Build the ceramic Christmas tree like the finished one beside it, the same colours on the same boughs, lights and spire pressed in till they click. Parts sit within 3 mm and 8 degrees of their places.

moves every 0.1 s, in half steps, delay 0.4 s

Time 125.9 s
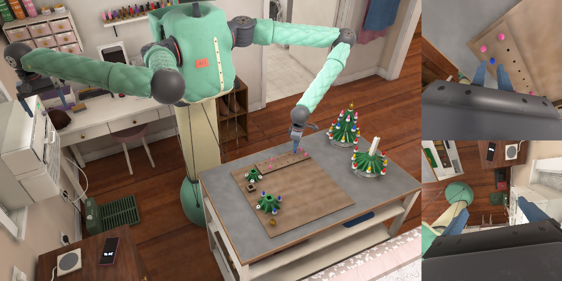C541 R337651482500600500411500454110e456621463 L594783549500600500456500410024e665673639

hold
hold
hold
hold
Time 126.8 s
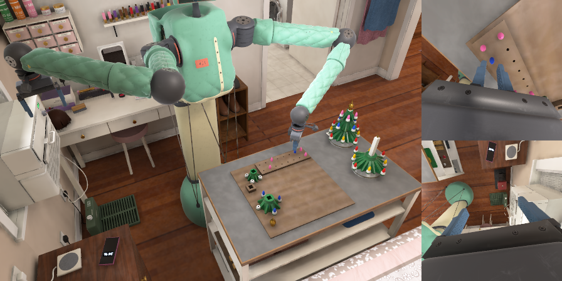C541 R337651483500600500411500454110e456621463 L593783549500600500456500410024e665673638

L499508502
hold
hold
L499496502500500500476
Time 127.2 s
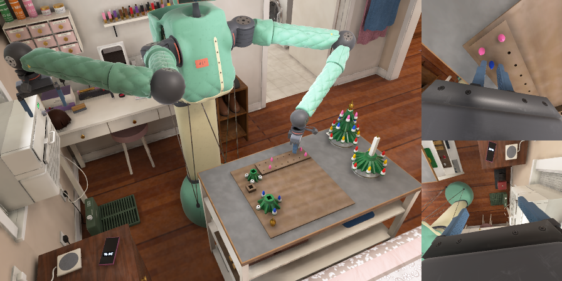C541 R337651483500600500411500454110e456621463 L594788549500600500457500410024e664676637

hold
hold
hold
L499496502
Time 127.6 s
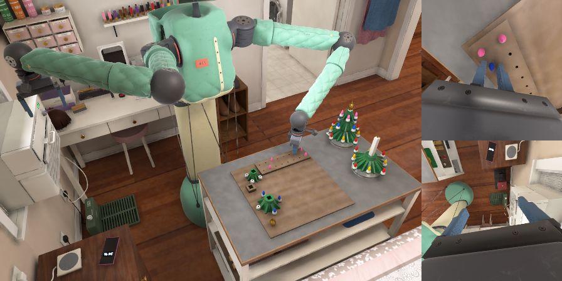C541 R337650483500600500411500454110e456621463 L594790549500600500457500410024e664677637

L499480502
L496460499
L488434486500494500500e502476484
L476420472501486498500e501476466
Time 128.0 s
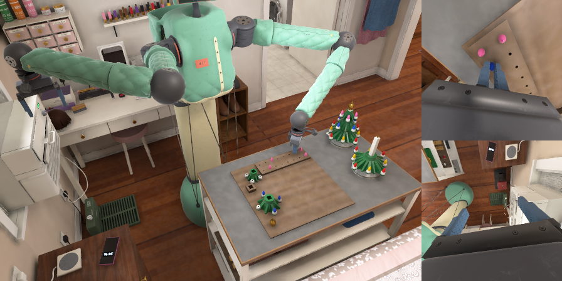C541 R337651483500600500411500454110e456621463 L594790549500600500457500410011e664677637

L461430446501482498500e494488431
L443452425500482500500e487502403
L435474410500482500500e479508380
L432488407500480500500e472518377
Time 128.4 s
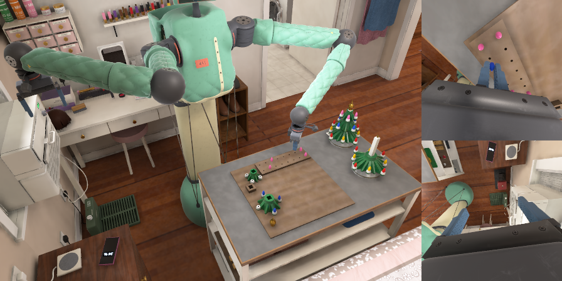C541 R337650483500600500411500454110e456621463 L592780547500600500460500409011e665674637

L434496408500480500500e467524383
L432498410499482502500e460526386
L432498410497482500500e455522387
L436498412498482499500e451522391
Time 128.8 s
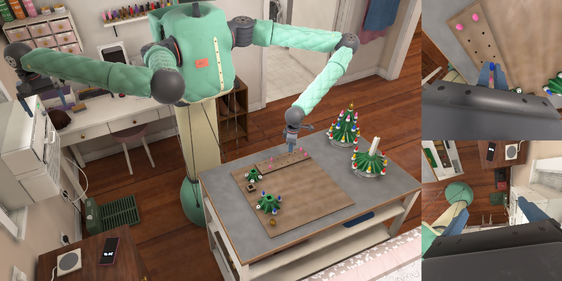C541 R337650483500600500411500454110e456621463 L583772534500600500470500404011e663673621

L434498411498482499500e447522393
L435498410499482502500e444524401
L437498411499482502500e440524406
L435498410500480500500e436520405
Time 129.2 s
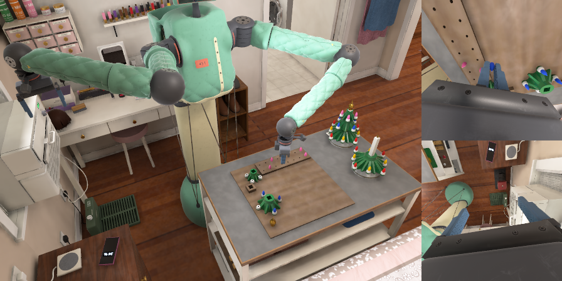C541 R337651482500600500411500454110e456621463 L568772512500600500485500401011e655677598

L437500411498480499500e432524410
L435498410498482499500e428522412
L436500412497482500500e426522418
L437504413497482500500e422520420
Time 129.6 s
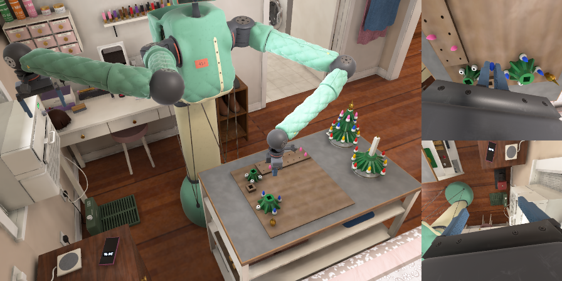C541 R337651482500600500411500454110e456621463 L554772493500600501498501400011e645680578

L444516424497482500500
L457524438498486499500
L473528463500492500500
L488524483
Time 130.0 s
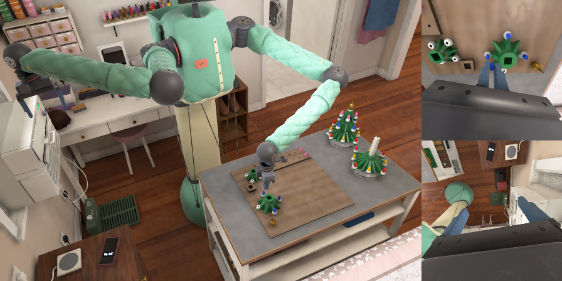C541 R337651482500600500411500454110e456621463 L543773476500600501510501401011e631684560

L498514499
L502504501
hold
hold
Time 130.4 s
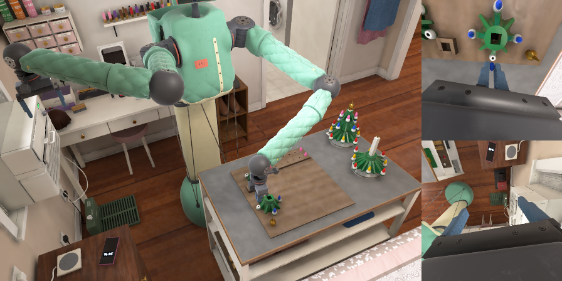C541 R337651482500600500411500454110e456621463 L533778462500600501520501402011e619688550

L500496503
hold
L502496504
L504496505
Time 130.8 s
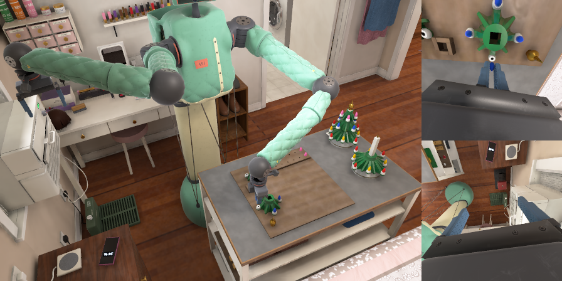C541 R337651483500600500411500454110e456621463 L533780462500600500520500402011e618690549

hold
hold
hold
hold
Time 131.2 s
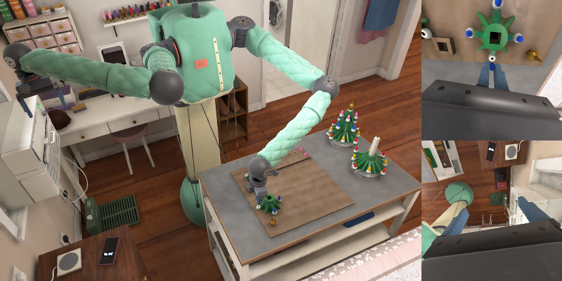C541 R337651482500600500411500454110e456621463 L533780462500600500520500402011e618690549

L500508500
L500520500
L500526500
L500522503e484512491
L500520503e486512492
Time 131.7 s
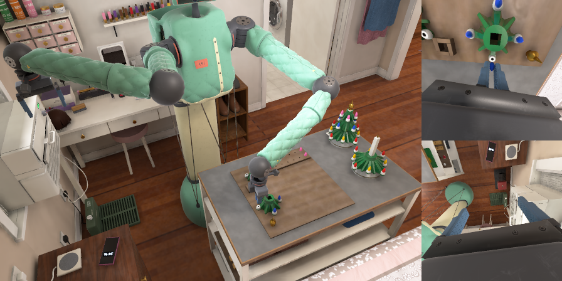C541 R337651482500600500411500454110e456621463 L533780462500600500520500402011e618690549

L500516503
hold
L500502503
hold
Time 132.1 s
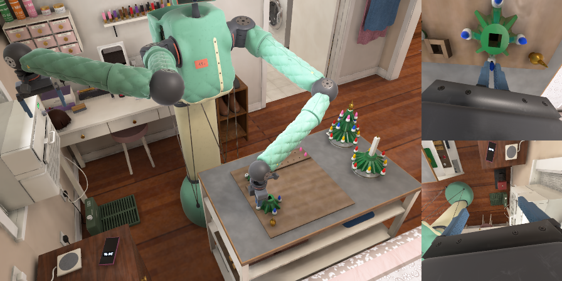C541 R337651482500600500411500454110e456621463 L533785462500600500520500402011e617692549

hold
L500518503
L500532503
L500528503
L500522503
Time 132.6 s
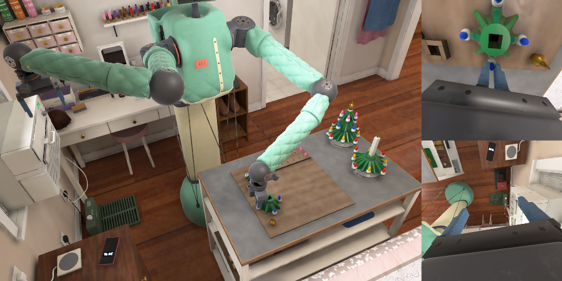C541 R337651483500600500411500454110e456621463 L533787462500600500520500402011e616693549

L500510503
L500500503500500500513
L500498503
L500496503
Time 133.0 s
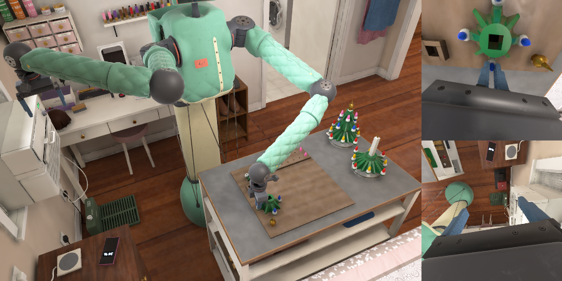C541 R336651483500600500411500454110e456621463 L533788462500600500520500402011e616694549

hold
L499488504
L499478504
L505466504e499484494
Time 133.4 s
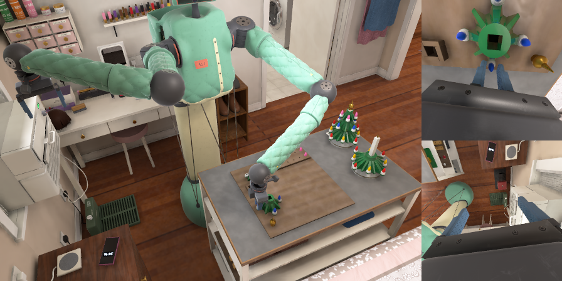C541 R337651482500600501411500454110e456621463 L533789461500600501520501402024e616695549

L524456511e515474504
L544454518500500500536
L553464522
L550472520
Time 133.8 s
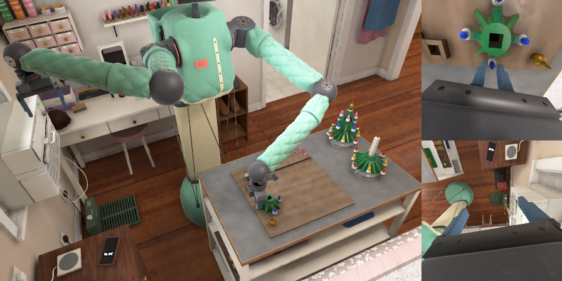C541 R337651483500600500411500454110e456621463 L533786462500600500520500402024e616694549

L538484516
L524490511
L510494507
hold
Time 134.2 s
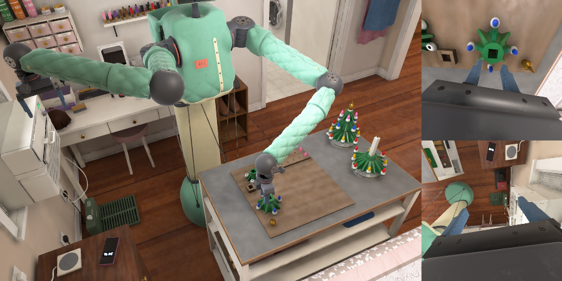C541 R337651482500600500411500454110e456621463 L541778465500600500520500402052e623688553

hold
hold
hold
hold
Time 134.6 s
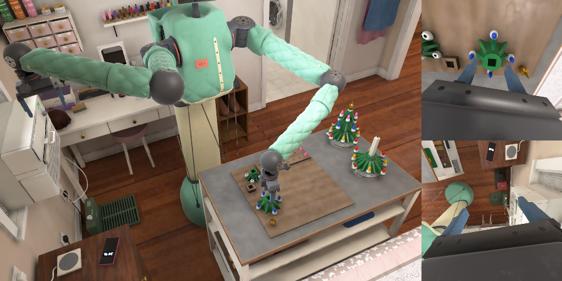C541 R337651483500600500411500454110e456621463 L545776466500600500520500402060e627687557

L503510502
L503522502500498500500
L500528503e486518492
L499520502
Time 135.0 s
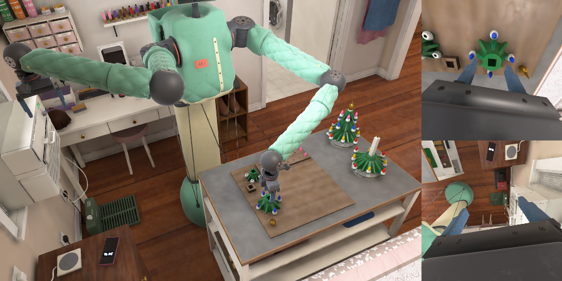C541 R337651482500600500411500454110e456621463 L545776466500600500520500402060e627687557

L500512503
L500508503
hold
hold
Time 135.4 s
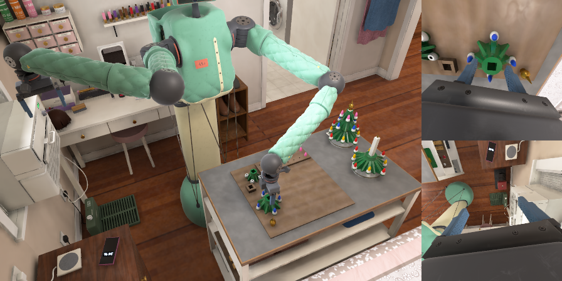C541 R337651482500600500411500454110e456621463 L546781466500600500521500402060e626689557

L500498503499500502460
L500498503499500502460
L502498504500500500460
L500496503500500500490
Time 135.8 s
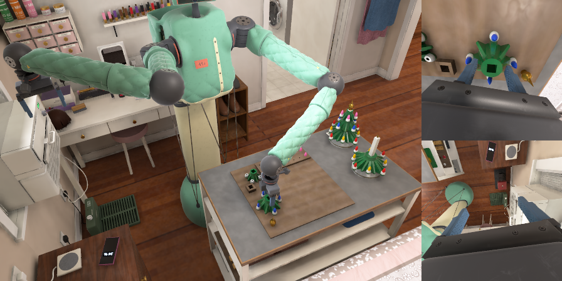C541 R337651483500600500411500454110e456621463 L546783466500600500521500402060e626690557

L500494503500500500490
L500478503500500500490
L505456504
L529440511e518470509
L555434523e535464526
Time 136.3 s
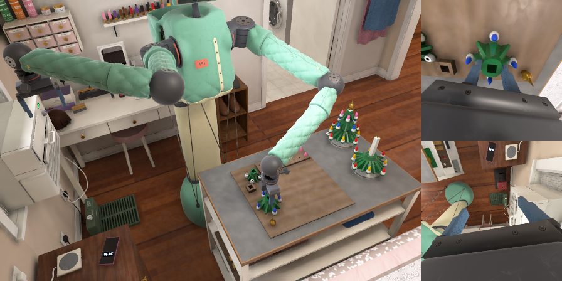C541 R337651482500600500411500454110e456621463 L546783466500600500521500402043e626690557

L579436531e550466547
L591440538500498500500e554470558
L600446540e553470562
L599450538e549470561
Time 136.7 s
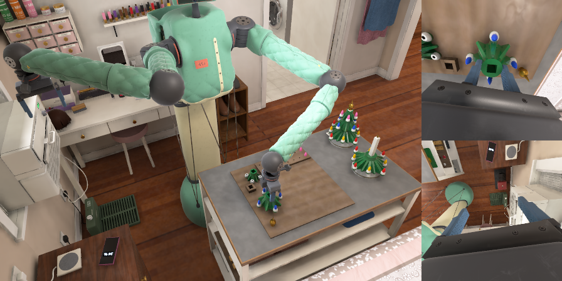C541 R337651482500600500411500454110e456621463 L548776467500600500521500402043e629686559

L599448538e545470561
L599448538e544472565
L596448539500498500500e540474564
L600446540e537474565
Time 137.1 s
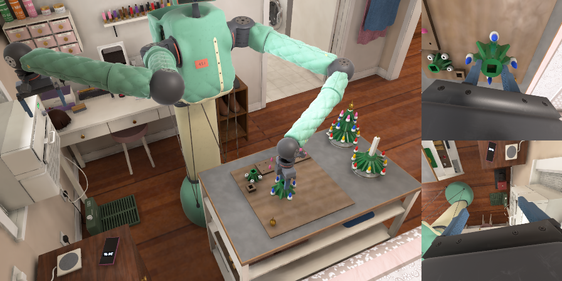C541 R337651483500600500411500454110e456621463 L565765474500600500522500402043e641678571

L600448540e534472565
L597448537e529474561
L599450538e526478562
L600448540500498500500e523482562
